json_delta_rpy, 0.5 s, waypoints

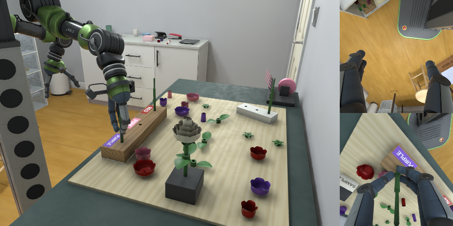R 92 -422 944, 0 0 -100, 18 98 0, 5, tips 0 -13 145, 12 9 146, -12 10 146. L 140 221 868, 15 0 -99, -99 0 -15, 126, tips 0 75 145, 12 -74 147, -12 -74 147. Base. Camera -239 -1040 1308, 58 70 -42, 77 -64 0

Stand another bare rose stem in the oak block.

{"right": {"position": {"x": 0.2, "y": 0.2, "z": -1.9}, "rotation": {"roll": -0.1, "pitch": 0.0, "yaw": 0.0}, "grip": 0.00, "thumb": {"thumb_x": 0.0, "thumb_y": 1.9, "thumb_z": -0.5}, "index": {"index_x": 0.0, "index_y": -2.0, "index_z": -1.0}, "middle": {"middle_x": 0.0, "middle_y": -2.0, "middle_z": -0.5}}, "left": {"position": {"x": -0.2, "y": 0.1, "z": 0.0}, "rotation": {"roll": 0.0, "pitch": 0.1, "yaw": 0.0}}}
